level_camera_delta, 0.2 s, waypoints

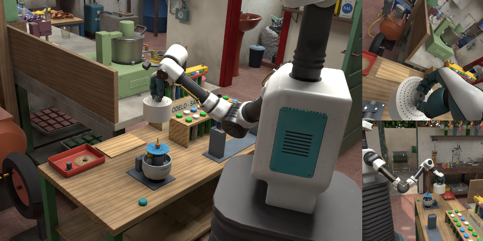R -58 579 1405, -1 100 2, -44 -2 90, 16, tips 14 31 124, 24 62 125, 6 63 125, -10 41 57, -22 41 52. Base. Camera 881, 3 43 90, 100 -6 0

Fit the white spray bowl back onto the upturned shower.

R506481437499494500485t502521492i498489496m500491496r500501499l500500500 B500500500
